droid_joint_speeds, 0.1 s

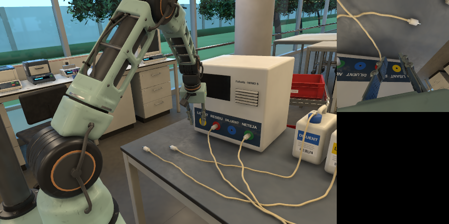R joints -8 38 25 95 -18 31 0, 580 296 136, 27 23 -93, -64 77 1, 37. Torso joints 407. Base. Camera 18 -403 532, 48 80 -36, 84 -54 -8

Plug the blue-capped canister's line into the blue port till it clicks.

[0.51, 0.12, 0.69, 0.16, -0.02, 0.15, -1.27, 0.73, 0.000, 0.000, 0.000, 0.00]
